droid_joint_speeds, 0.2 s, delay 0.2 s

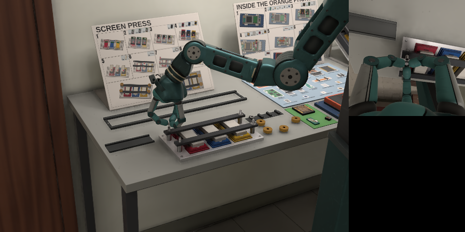R joints -66 20 84 14 -66 158, 255 445 926, 0 0 -100, -7 -100 0, 10, tips 0 -13 136, 12 7 136, -11 6 136. Torso joints 802. Base. Camera -949 647 1596, 87 -16 -46, -17 -98 1

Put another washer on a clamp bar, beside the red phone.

[0.06, 0.02, -0.14, 0.11, 0.11, -0.09, 1.00, 0.000, 0.000, 0.000, 0.000, 0.000, 0.000, 0.000, 0.005, 0.004, 0.000, 0.000, 0.000, 0.00]
